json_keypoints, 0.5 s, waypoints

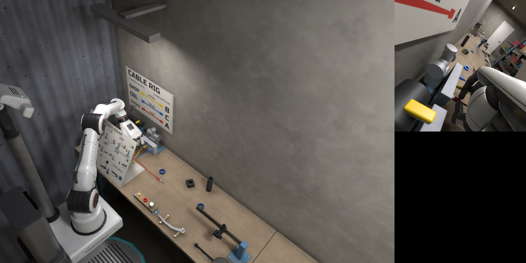R 582 269 43, 2 -6 -100, -4 -100 6, 1, tips 26 51 155, 26 82 157, 9 64 89, -14 61 80, -31 60 72. Base. Camera -222 -851 1439, 58 46 -68, 67 -74 8
{"arm": {"points": [579.3, 275.6, 162.6, 582.1, 279.0, 42.3, 581.3, 258.2, 43.5], "thumb": [26.5, 50.7, 154.8], "index": [26.2, 81.9, 156.8], "middle": [9.3, 63.9, 89.2], "ring": [-14.4, 61.3, 79.6], "little": [-31.2, 59.7, 72.1]}, "base": [0.0, 0.0, 0.000]}

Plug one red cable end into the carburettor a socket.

{"arm": {"points": [579.5, 275.5, 162.3, 582.3, 281.7, 41.8, 581.3, 255.4, 43.3], "thumb": [24.9, 47.0, 154.8], "index": [25.2, 86.8, 156.7], "middle": [8.3, 62.3, 103.2], "ring": [-14.3, 58.2, 89.3], "little": [-30.5, 56.4, 80.6]}}
